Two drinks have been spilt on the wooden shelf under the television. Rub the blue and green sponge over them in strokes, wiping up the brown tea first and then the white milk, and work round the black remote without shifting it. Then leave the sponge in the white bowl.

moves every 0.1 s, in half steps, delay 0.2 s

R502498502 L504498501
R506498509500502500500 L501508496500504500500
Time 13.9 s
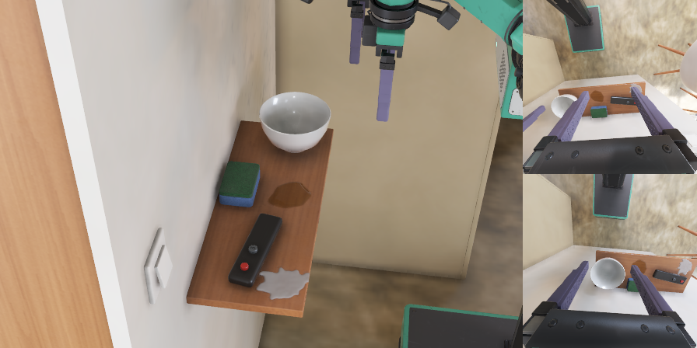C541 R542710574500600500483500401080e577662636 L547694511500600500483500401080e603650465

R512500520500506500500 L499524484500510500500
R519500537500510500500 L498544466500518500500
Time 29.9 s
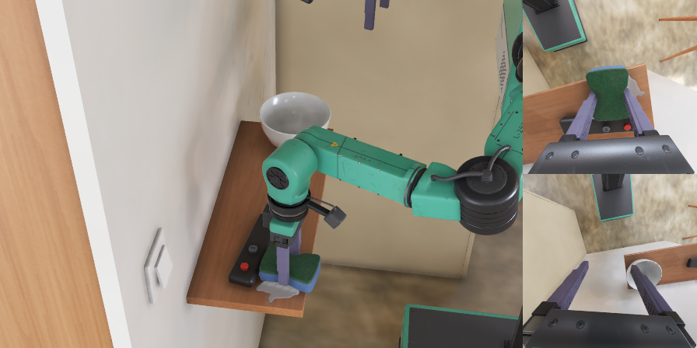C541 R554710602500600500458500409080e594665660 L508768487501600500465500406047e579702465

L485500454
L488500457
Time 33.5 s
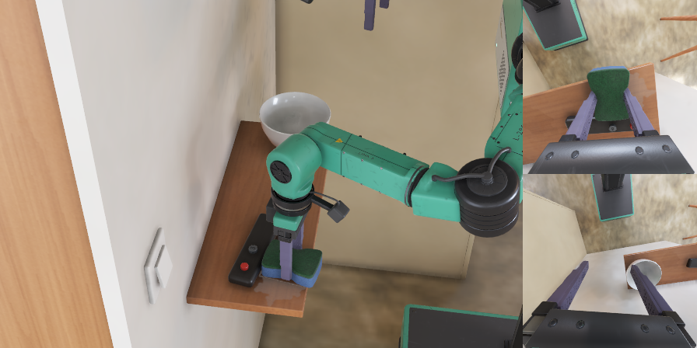C541 R554710602500600500458500409080e594666660 L510767492500600500466500406047e580702464

L512432512
L510438533e489484504
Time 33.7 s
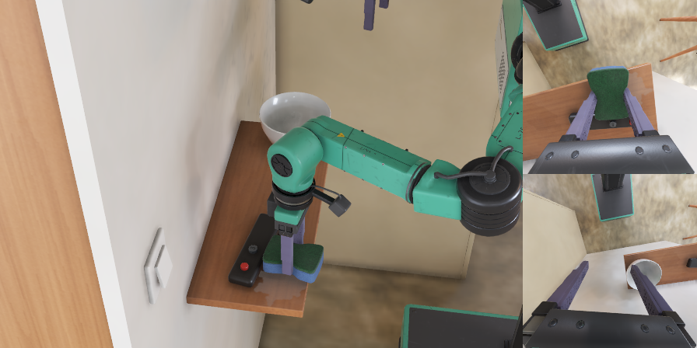C541 R554710602500600500458500409080e594666660 L511764492500600500466500406047e580702464

L507450558
L503464581
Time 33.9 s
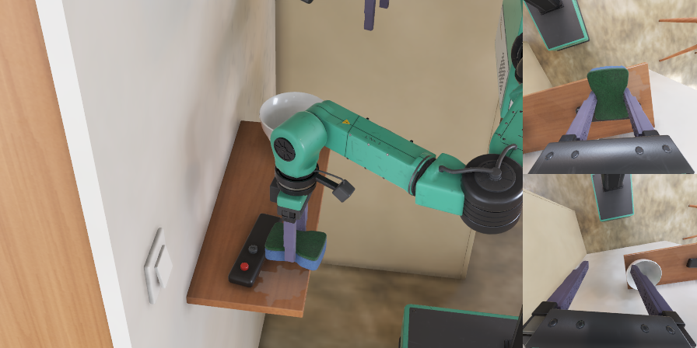C541 R554710602500600500458500409080e594666660 L512756494499600500466500406047e581700463

L502474597
L503476603
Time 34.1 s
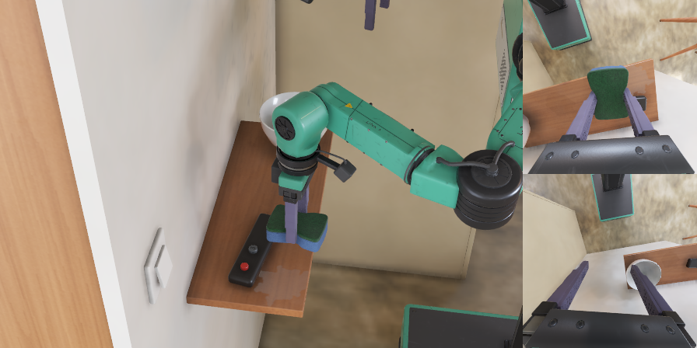C541 R555710602500600500458500409080e594665660 L512752501499600500466500406047e579698464

L503478603
L502478601
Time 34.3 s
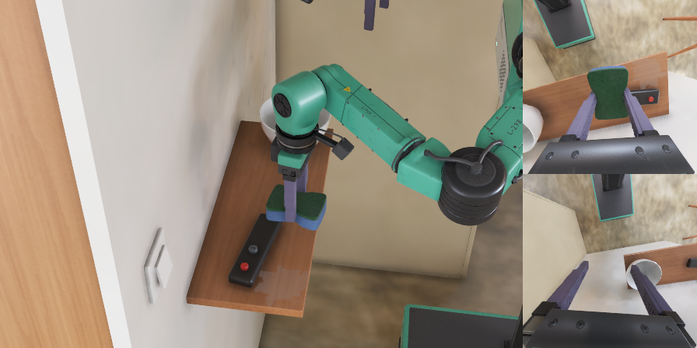C541 R554710602500600500458500409080e594665660 L512749511500600500466500406047e574700468

L504478601e451494556
L502478601e452480558
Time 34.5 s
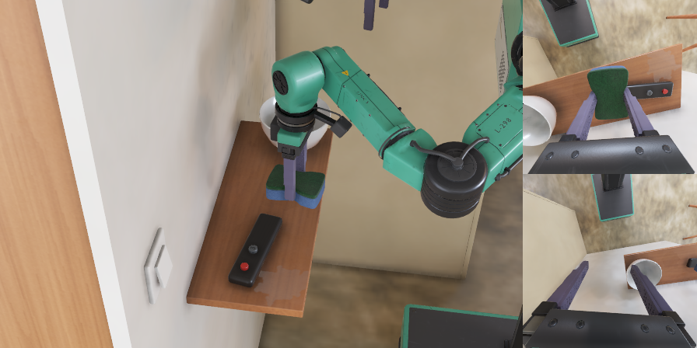C541 R554710602500600500458500409080e594665660 L512747523500600500466500406047e569702473

L502480601e456474559
L504486601e461486566
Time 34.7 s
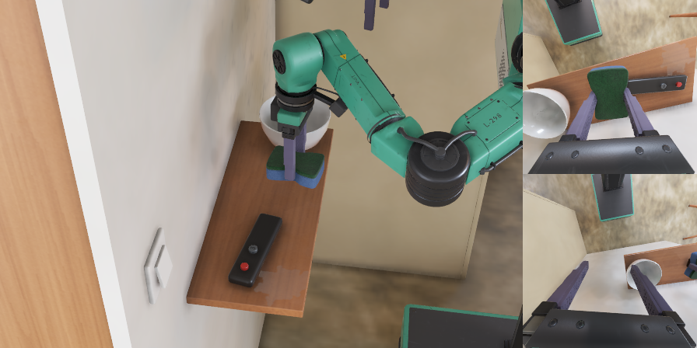C541 R554710602500600500458500409080e594665660 L513744536500600499466500406047e562701482

L504494601e465492574
L505502603
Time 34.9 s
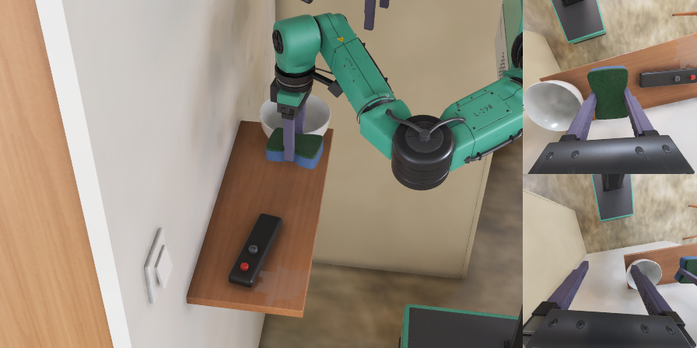C541 R554710602500600500458500409080e594665660 L513743544500600499466499406047e560699486

L507504602
L508504596
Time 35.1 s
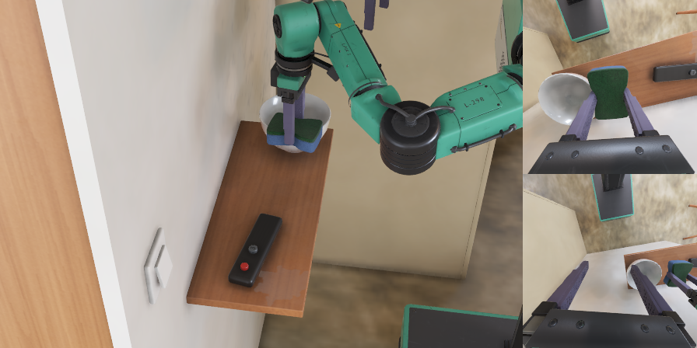C541 R554710602500600500458500409080e594665660 L513743558500600499466499406047e554698498

L506506586
L504504566
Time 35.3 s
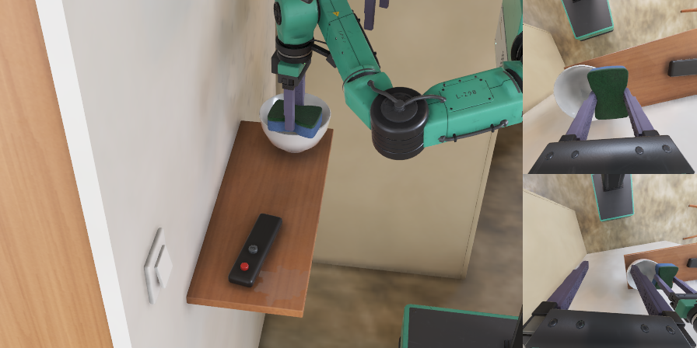C541 R554710602500600500458500409080e594665660 L513743566500600499466500406047e553698502

L504502542
L503500518
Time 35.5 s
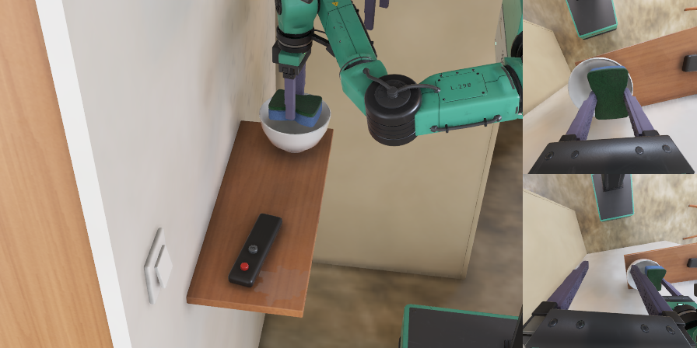C541 R554710602500600500458500409080e594665660 L514744575500600499466500406047e552698511

hold
L502498498
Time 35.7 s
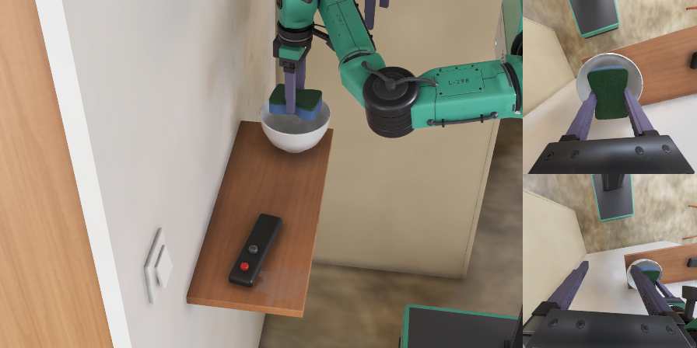C541 R554710603500600500458500409080e594665660 L514744579500600499466499406047e552698515

hold
L502500500
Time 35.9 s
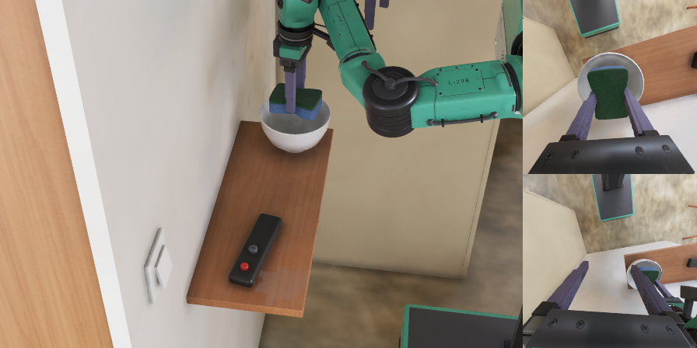C541 R554710602500600500458500409080e594665660 L514744579500600500466500406047e552698516

L502512500
L502524500
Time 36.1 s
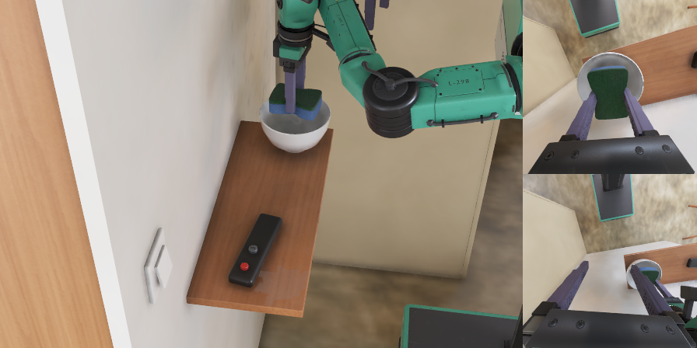C541 R554710602500600500458500409080e594665660 L514744579500600500466500406047e552698516

L502540498
L503550495
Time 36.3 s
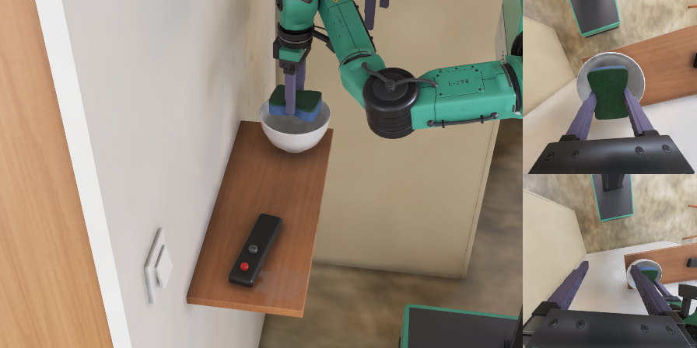C541 R554710602500600500458500409080e594665660 L514746580500600500466500406047e552699516

L503548495
L502540498
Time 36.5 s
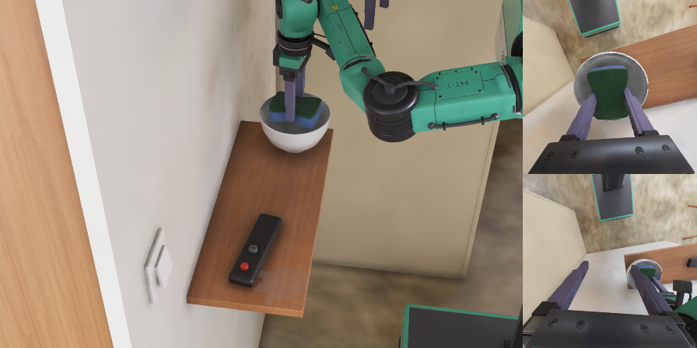C541 R554710602500600500458500409080e594665660 L514751579500600500466500406047e552700516

L502530500
L504522499
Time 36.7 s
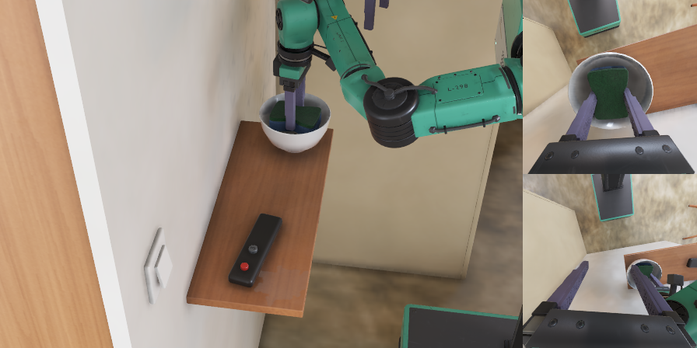C541 R554710602500600500458500409080e594665660 L514757579500600500466500406047e553704516

L502510498
L502502498
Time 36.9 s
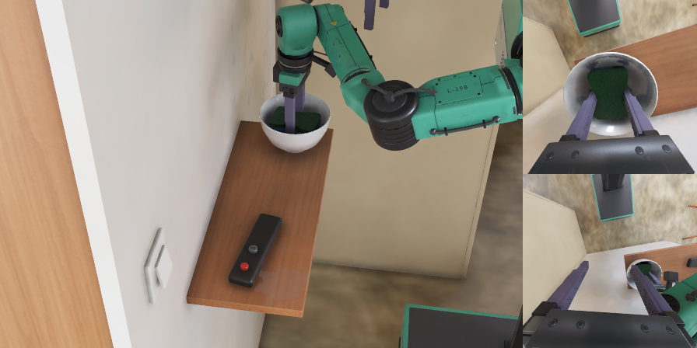C541 R554710602500600500458500409080e594665660 L514760579500600500466500406047e553704516

hold
hold
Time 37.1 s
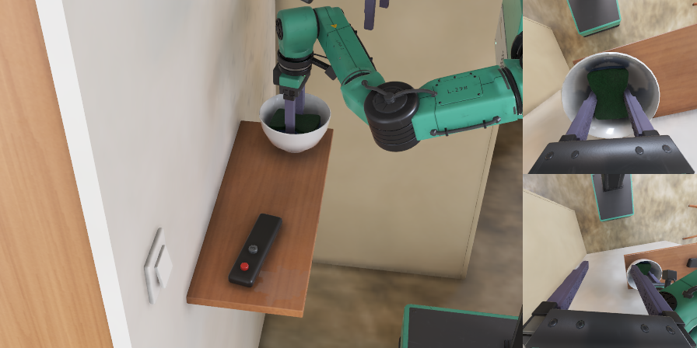C541 R554710602500600500458500409080e594665660 L514760579500600500466500406047e554705516

L502498500500500500531
hold
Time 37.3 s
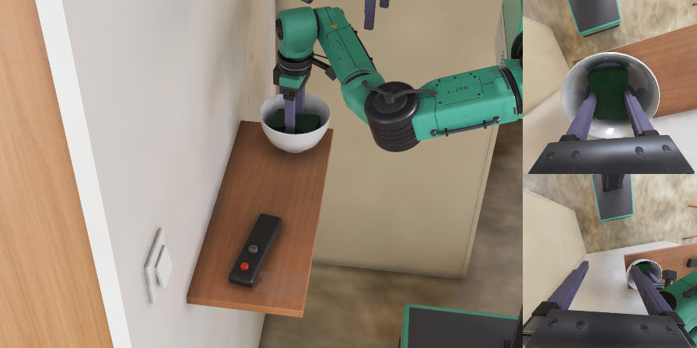C541 R554710602500600500458500409080e594665660 L514760579500600500466500406047e554705516

hold
L504498497
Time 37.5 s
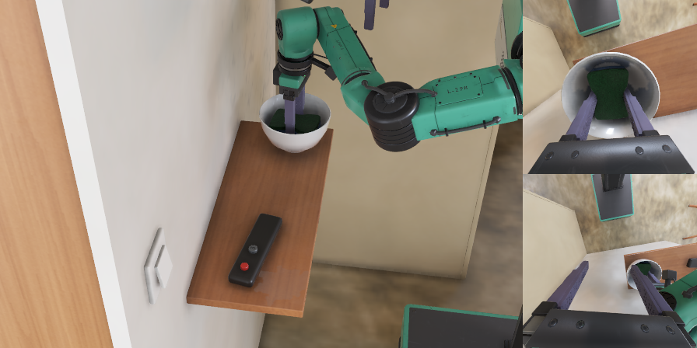C541 R554710602500600500458500409080e594665660 L514760579500600500466500406077e554705516

L504488497
L502470498
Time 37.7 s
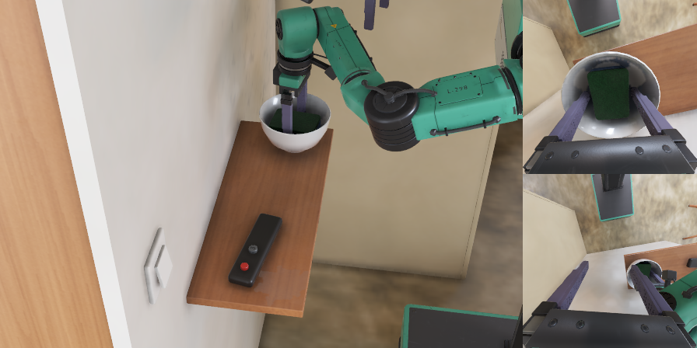C541 R554710602500600500458500409080e594665660 L514760579500600500466500406078e554705516

L502448498e492472501
L502428498
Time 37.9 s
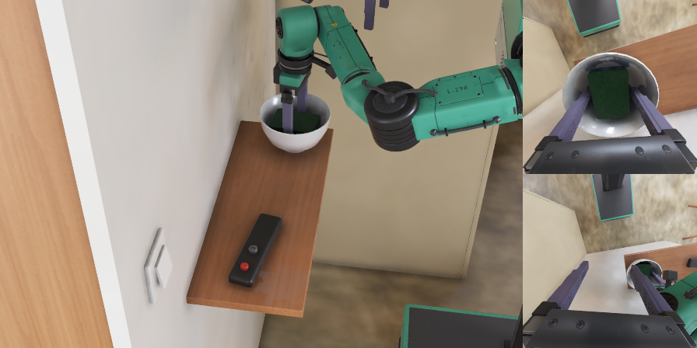C541 R554710602500600500458500409080e594665660 L514759579500600500466500406078e553705515

L508416499
L516414497e491454498
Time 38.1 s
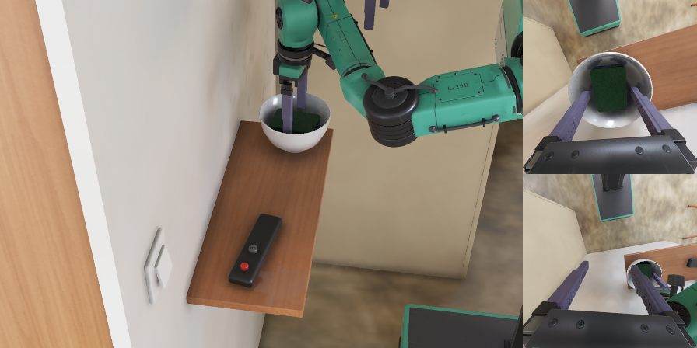C541 R554710602500600500458500409080e594665660 L514753579500600500466500406078e553702515

L531420494e493442483
L551426491e496432468
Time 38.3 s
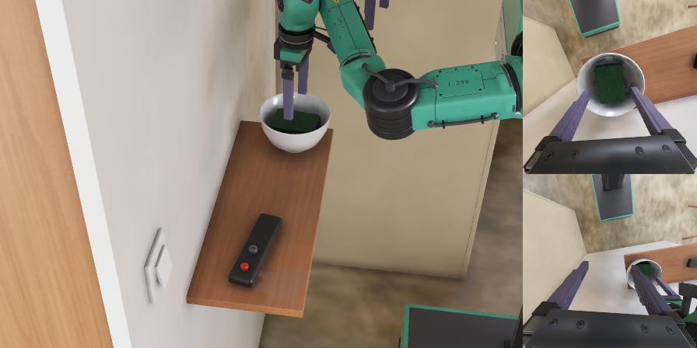C541 R554710602500600500458500409080e594665660 L515744579500600500466500406078e552698515

Re498500498 L557440488e500442469
L547458489e502460479
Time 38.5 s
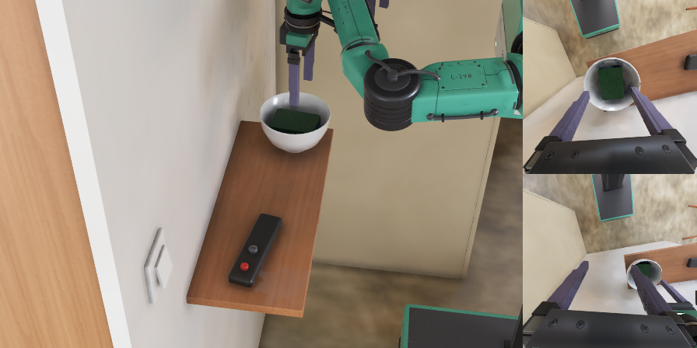C541 R554710602500600500458500409080e594666660 L520733578499600500466500406078e551689511

L529476493e502474489
hold
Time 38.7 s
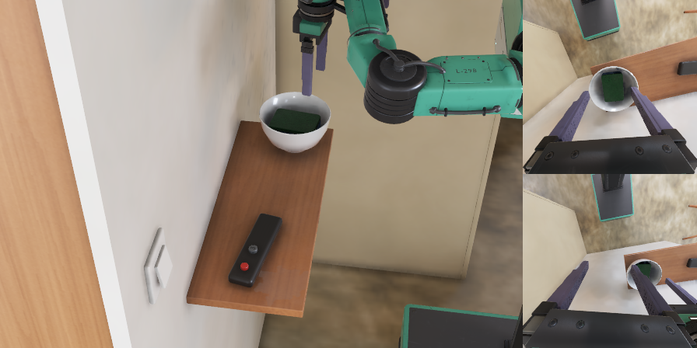C541 R555710602500600500458500409080e594666660 L524729577499600500466500406078e551686509

L502498500
R502500500 L502500500
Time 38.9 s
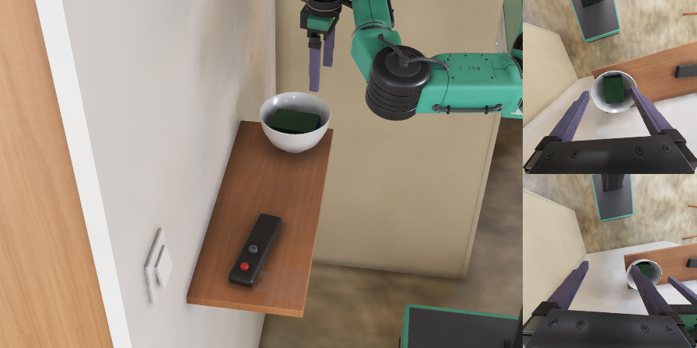C541 R555710602500600500458500409080e594665660 L526727577499600500466500406078e551682508

hold
hold
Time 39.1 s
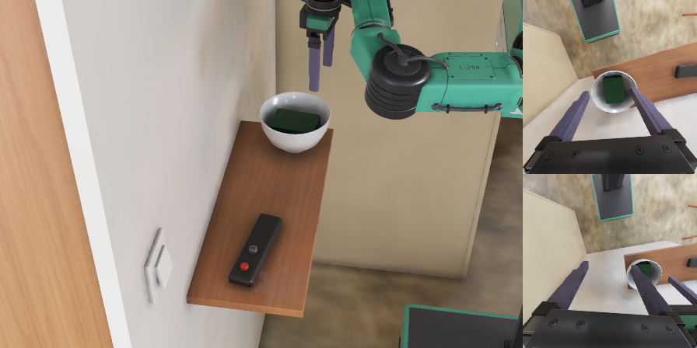C541 R554710602500600500458500409080e594665660 L526728577500600500466500406078e551682508

hold
hold
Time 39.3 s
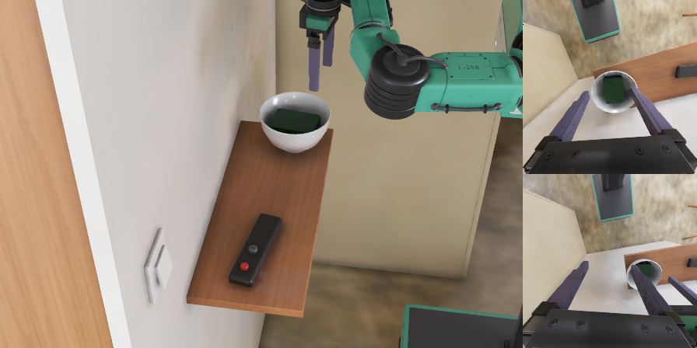C541 R554710602500600500458500409080e594665660 L526727577500600500466500406078e551682508

hold
hold
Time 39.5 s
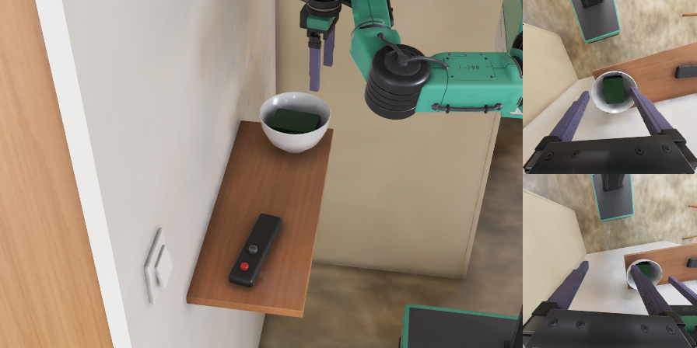C541 R555710602500600500458500409080e594665660 L527727577500600500466500406078e551682508

hold
hold
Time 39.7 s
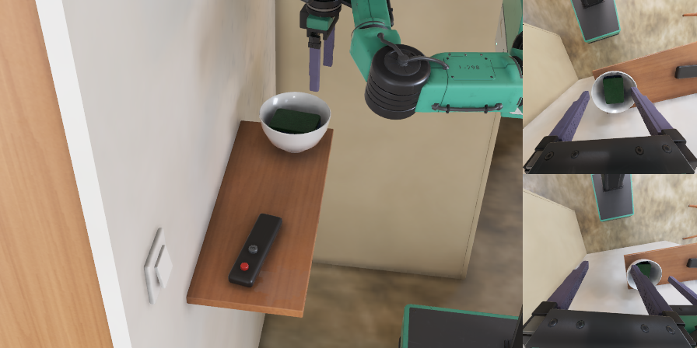C541 R555710602500600500458500409080e594665660 L526727577500600500466500406078e551682508

hold
hold
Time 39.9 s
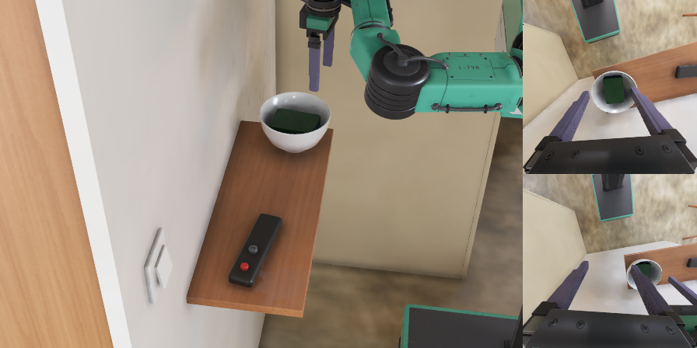C541 R554710602500600500458500409080e594665660 L526728577500600500466500406078e551682508

hold
hold
